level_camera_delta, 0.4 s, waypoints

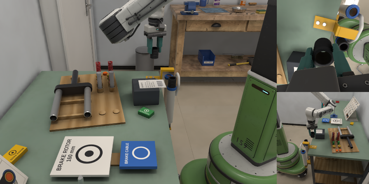R 80 391 1104, 0 100 -1, 91 0 41, 40. Base. Camera 558, 0 49 87, 100 0 0

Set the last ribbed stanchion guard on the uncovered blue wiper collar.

R576506570500490500490 B500500500
